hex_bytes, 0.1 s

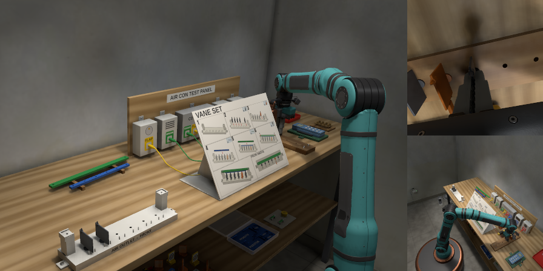R 383 599 1662, 0 100 0, 72 0 -70, 3. Base. Camera 649, 2 36 93, 100 -6 0

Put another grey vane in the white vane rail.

800800800800800800FFE800800800
